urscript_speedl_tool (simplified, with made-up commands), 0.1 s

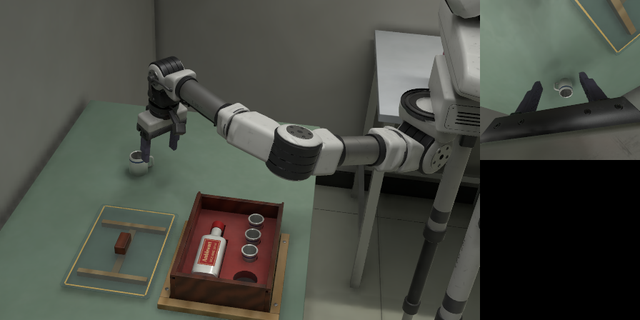R -154 878 1281, -11 99 11, -73 0 -69, 73. Base. Camera 993, 3 57 82, 100 -5 0

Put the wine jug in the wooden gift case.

speedl(in_tool([-0.198, -0.013, 0.082, -0.10, -0.02, -0.62]), a=5)
rq_move(87)
set_base([0.000, 0.000, 0.00])
